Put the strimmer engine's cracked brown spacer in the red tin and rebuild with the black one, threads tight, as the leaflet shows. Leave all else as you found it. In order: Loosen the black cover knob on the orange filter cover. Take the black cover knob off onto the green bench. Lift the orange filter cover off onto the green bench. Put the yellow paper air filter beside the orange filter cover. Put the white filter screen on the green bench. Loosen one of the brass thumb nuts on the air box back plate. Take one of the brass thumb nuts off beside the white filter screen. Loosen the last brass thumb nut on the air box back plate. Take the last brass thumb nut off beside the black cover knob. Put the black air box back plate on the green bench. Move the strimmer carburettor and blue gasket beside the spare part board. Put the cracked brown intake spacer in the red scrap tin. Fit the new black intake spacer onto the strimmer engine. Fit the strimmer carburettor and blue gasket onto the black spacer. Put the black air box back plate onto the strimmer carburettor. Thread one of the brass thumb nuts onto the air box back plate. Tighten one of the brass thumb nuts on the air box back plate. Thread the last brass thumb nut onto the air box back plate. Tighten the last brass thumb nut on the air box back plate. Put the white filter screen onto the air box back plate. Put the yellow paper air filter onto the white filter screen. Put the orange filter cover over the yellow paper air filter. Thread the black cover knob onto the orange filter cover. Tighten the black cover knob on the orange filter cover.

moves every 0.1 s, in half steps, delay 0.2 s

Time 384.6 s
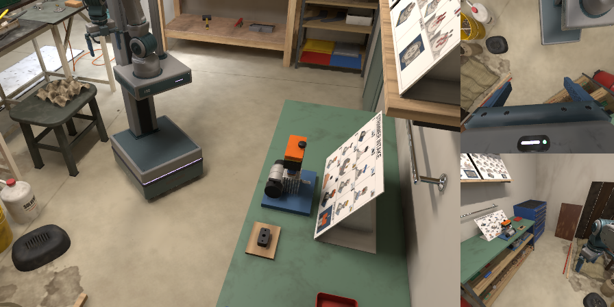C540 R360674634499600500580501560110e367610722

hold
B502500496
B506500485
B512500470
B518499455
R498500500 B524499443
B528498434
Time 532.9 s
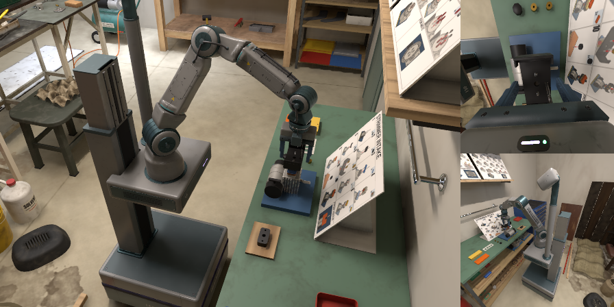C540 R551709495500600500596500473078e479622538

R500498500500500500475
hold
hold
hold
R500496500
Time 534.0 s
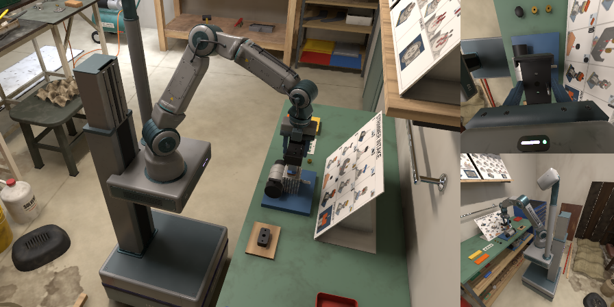C540 R551700495500600500596500473058e476620537

R502440522e486496508
R505450548e482494512
R507470582
R508492608
R508510622500500502500
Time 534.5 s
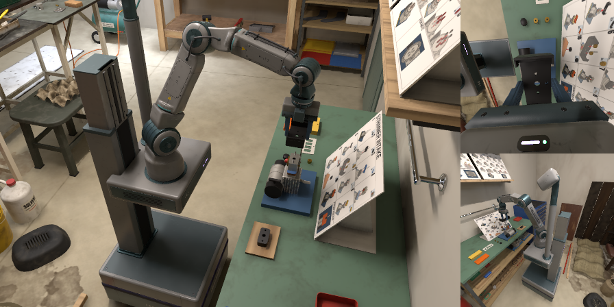C540 R552686500500600500596500473058e472618538

R506524620
R506542610
R506558604
R508570598e509520550
R506578594
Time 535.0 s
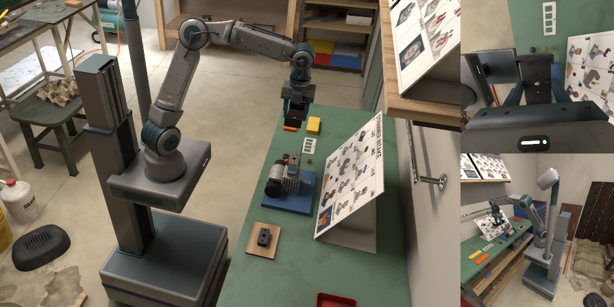C540 R554690530499600500596501473058e468619547

R506580592
R504580590
R504582588
R505588580
R505598560
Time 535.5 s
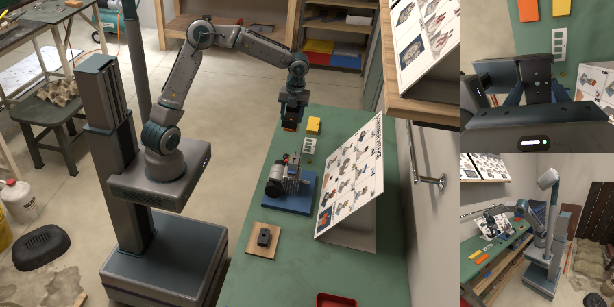C540 R556710555499600500596501473058e472625560

R503606538
R502602516e531542531
R500590504e528538525
R500564498
R500538498
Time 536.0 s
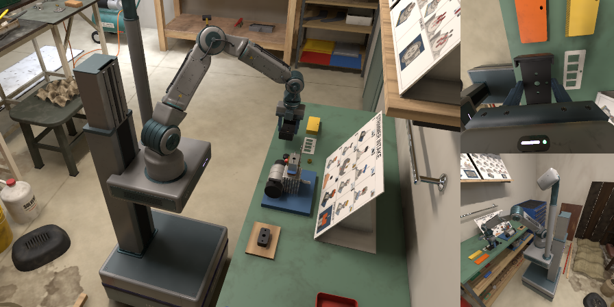C540 R557737570499600500596501473058e479636571

R500516498
hold
hold
hold
R500500500
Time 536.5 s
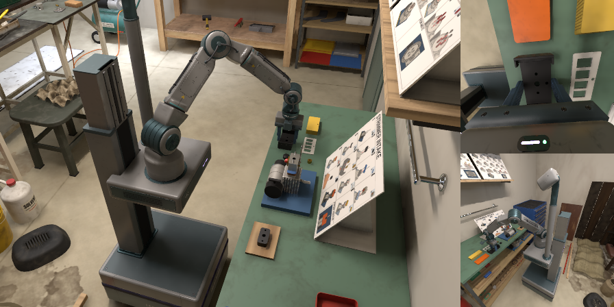C540 R557746569500600501596500473058e482640573

R500504500
R500506500
R500506500
R498506500
R498506500
R500500500
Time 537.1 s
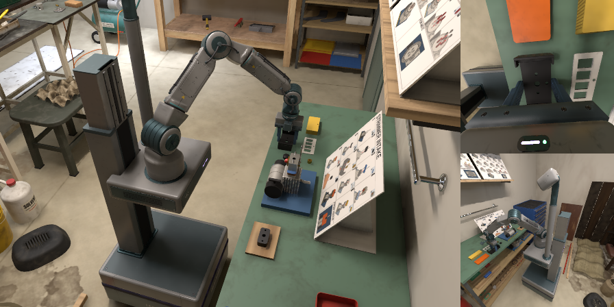C540 R557748569500600501596500473058e483641573

hold
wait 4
R498498500
hold
hold
hold
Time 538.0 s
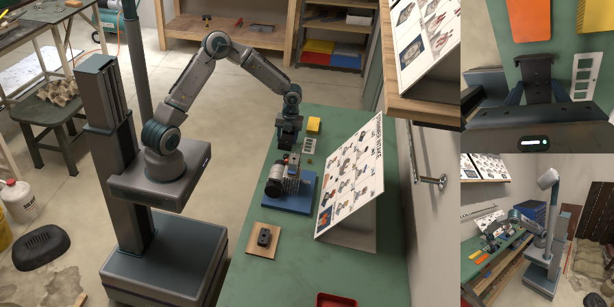C540 R557748569500600501596500473058e483641573

R500500500500500500522
hold
hold
hold
R500488500
R500468500
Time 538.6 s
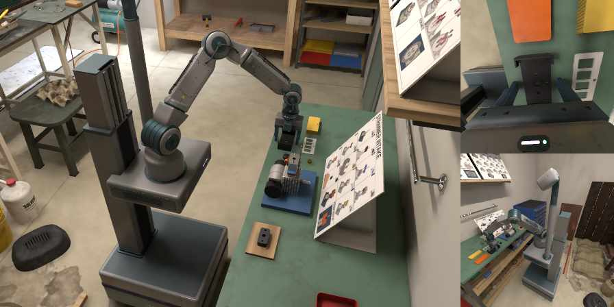C540 R557748569500600501596500473080e483641573

R500444498500496500500
R500424498496486502500
R500412486490464502500
R499408464482434500500
R497414436476414498500
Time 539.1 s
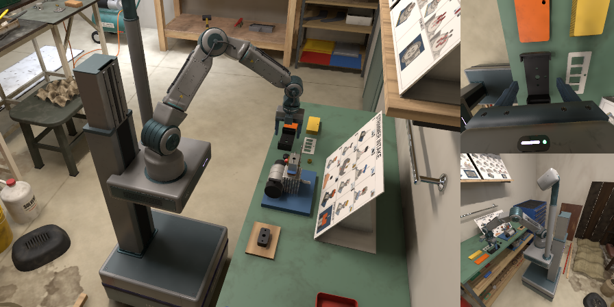C540 R557737569499600500597501477080e479636571

R496426412474408496500
R496436398474408492500
R498440392478410486500
R498442394480412482500
R496444396484414482500
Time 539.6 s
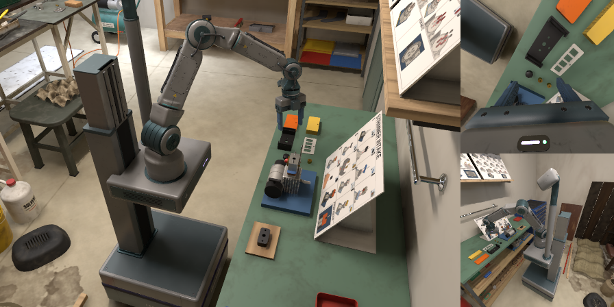C540 R556716552510598482588500548080e469624559

R488450396488426484500
R478460394492444486500
R466472395494466490500
R456482395498484494500
R458494397500494498500
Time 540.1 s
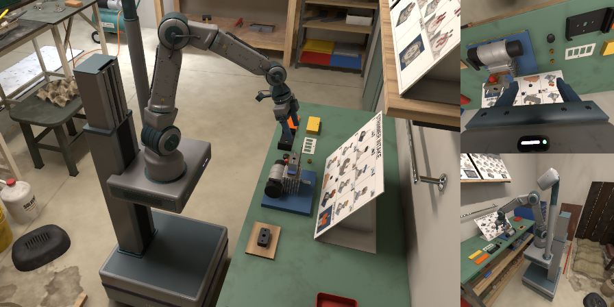C540 R553702523537592486535500594080e451611531

R472508403
R491518428
R509520460
R514516484
R510508496
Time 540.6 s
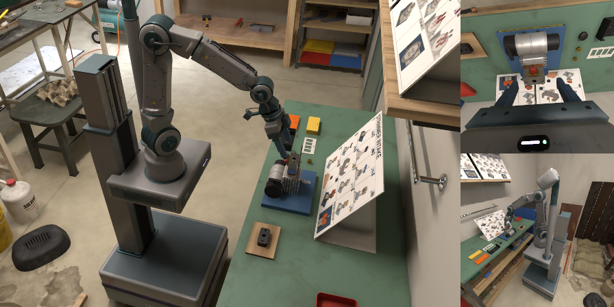C540 R545701498541591489528499596080e443609521

hold
hold
hold
hold
R506514498
R514528498
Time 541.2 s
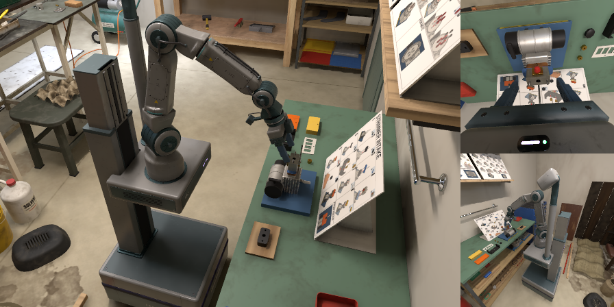C540 R547703496540591488528500596080e447610523

R522542496e549510533
R522544494e553514531
R518536494
R510524496
R504510498
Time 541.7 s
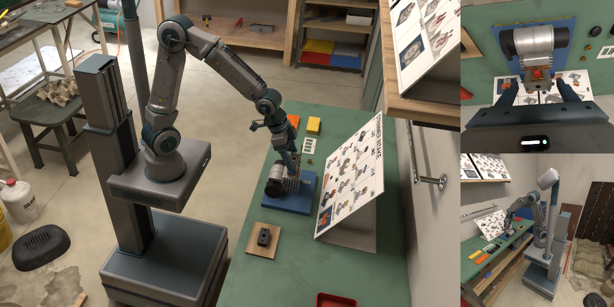C540 R551712495540591488528500596080e458612529

R500504500
hold
hold
R500500500500500500474
hold
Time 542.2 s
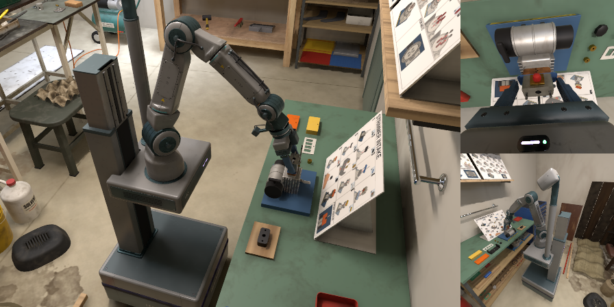C540 R552714495540591488528500596080e460613530

hold
hold
R500498500
R500490500500500500495
R500480500
R500470500
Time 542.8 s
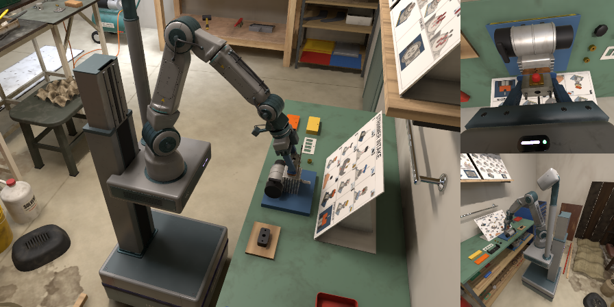C540 R552715495540591488528500596058e460613530

R500464500
R500460500
R500458500
R500462500
R500464500
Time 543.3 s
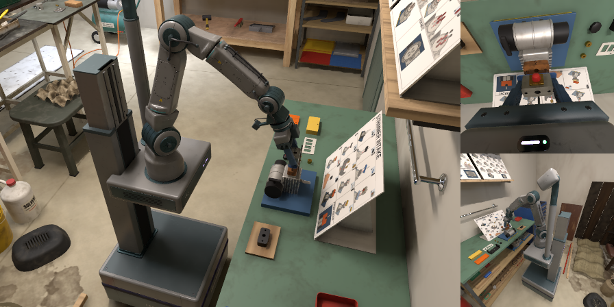C540 R552707495540591488528500596058e455611528

R500472500
R500482500
R500492498
hold
hold
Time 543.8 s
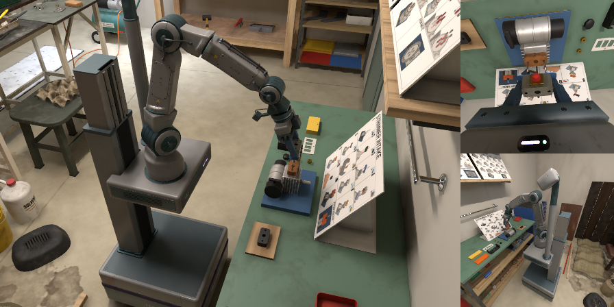C540 R552699495540591488528500596058e451610526

hold
R492498494
R482496486
R473496465
R469498441
R475502430
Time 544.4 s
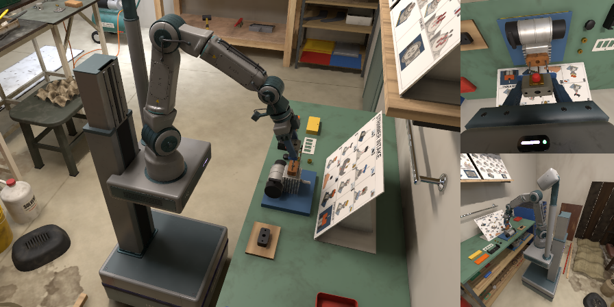C540 R550698494540591489527500596058e449610524

R481506424
R487512418
R494518416
R501524420
R509532424
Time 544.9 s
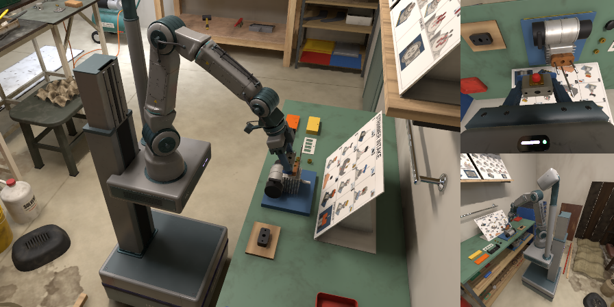C540 R544700473540591489528500596058e453611522

R517540430e580524491
R525546434e582530485
R529550441
R527552442
R525556448
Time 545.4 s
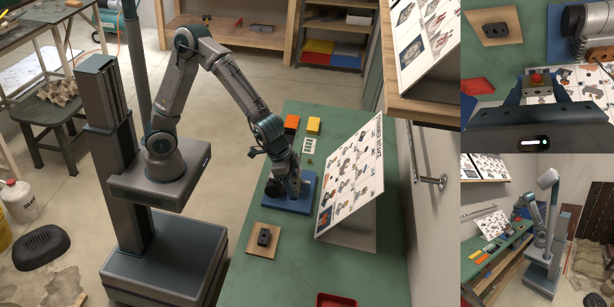C540 R548711455540591489528500596058e474618519

R521564454
R509572470
R496576486
R490576498
R492572502e526522476
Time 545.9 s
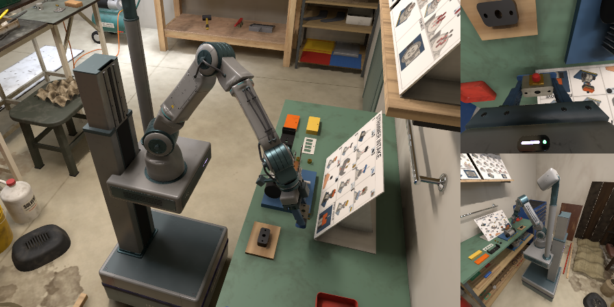C540 R553726443540591489528500596058e485625511

R494560502e524522482
R498546502e516518484
R498530500
R500518500
hold
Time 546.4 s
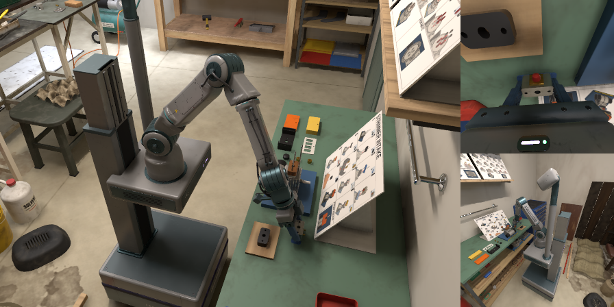C540 R551744443540591489528500596058e491631504

hold
R500500500500500500500
hold
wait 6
R500500500500500500522
hold
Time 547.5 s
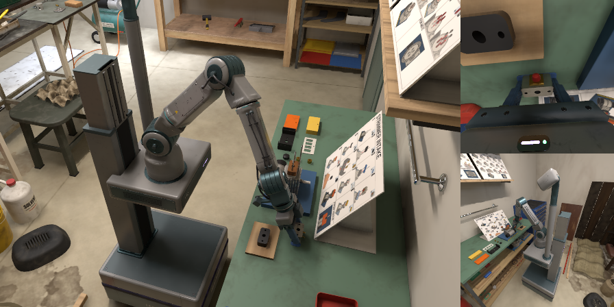C540 R551745443540591488528500596058e492631503

hold
hold
hold
R500488500
R500470500
R500444500
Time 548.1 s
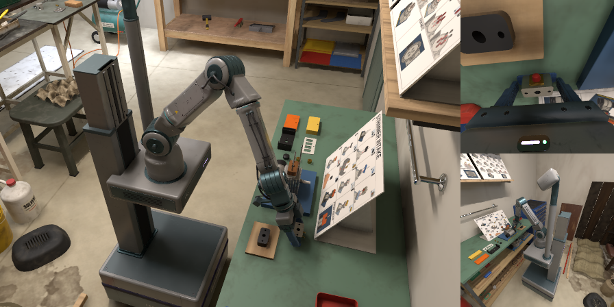C540 R551745443540591488528500596080e492631503

R500416502
R494400512
R484394526
R473400546e429454553
R463412565
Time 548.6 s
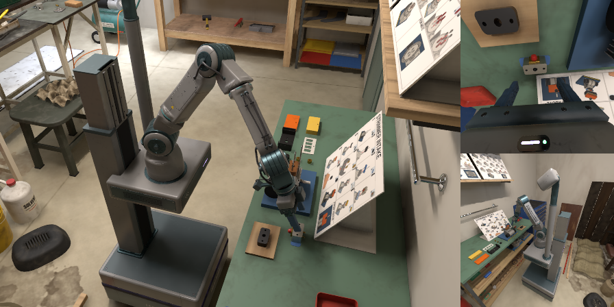C540 R550726445540591488528500596080e485625510

R458426583
R458434591
R470446599
R482460610
R496476616
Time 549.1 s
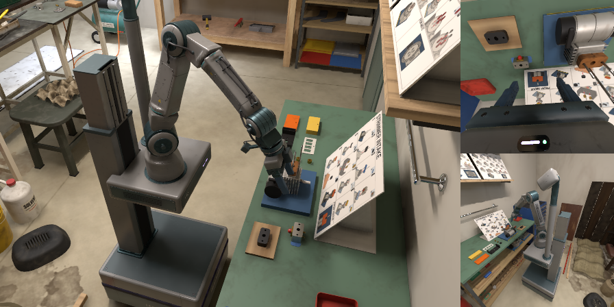C540 R541704464541591488528500596080e459612521

R506486618
R518508602
R529536579
R531548547
R524540518
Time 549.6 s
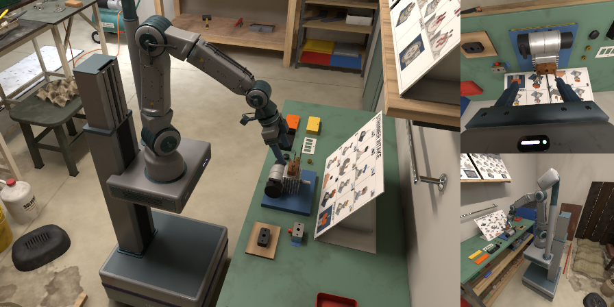C540 R543701493541591488528500596080e441609518

R512522500
R506510496
hold
hold
hold
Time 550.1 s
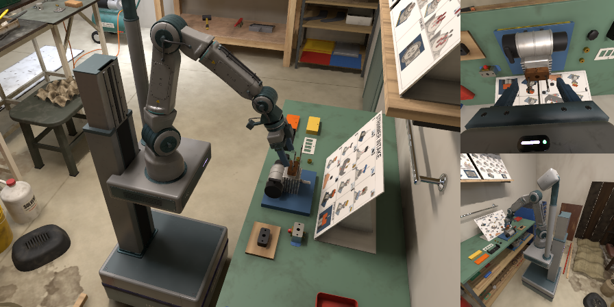C540 R547709496540591488528500596080e450610525

R506514498
R512530496
R518542494
R520544492
R518538494
R512526496
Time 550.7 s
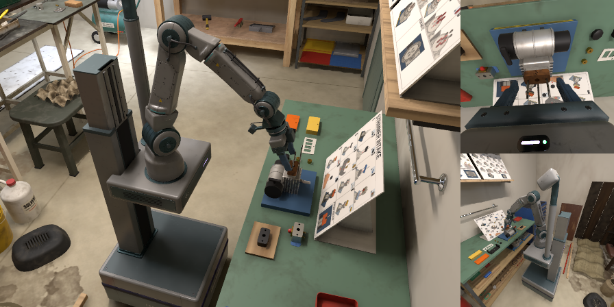C540 R550715496540591488528500596080e459613528

R504510498
hold
hold
R500500500500498500478
hold
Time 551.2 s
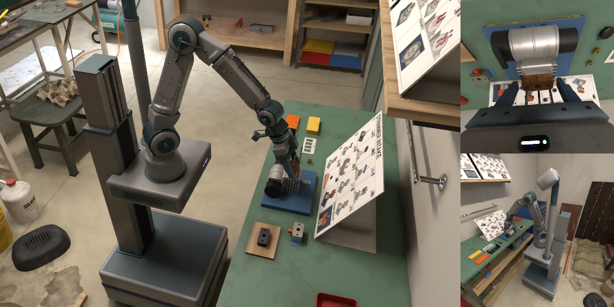C540 R552720495540591488528500596080e463614529

R500500498500500500500
hold
R500490500500500500496
R500472500
R498456500
R500446500
